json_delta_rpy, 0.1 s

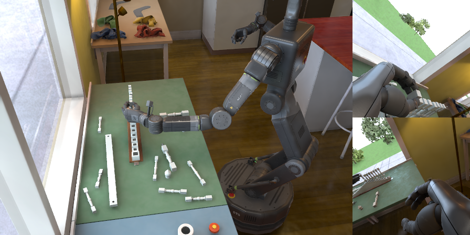R 372 -293 1077, -22 84 -50, 97 25 0, 24, tips 15 27 124, 24 66 125, 6 66 125, -10 40 66, -22 39 59. L 550 550 990, 71 -70 -8, -71 -71 1, 10, tips 15 -34 124, 24 -59 125, 6 -59 125, -10 -43 55, -22 -42 51. Base. Camera -415 1511 1893, 46 -66 -59, -82 -58 0

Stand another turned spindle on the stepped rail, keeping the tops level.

{"left": {"position": {"x": -0.3, "y": 0.2, "z": -2.3}, "grip": 0.00}}
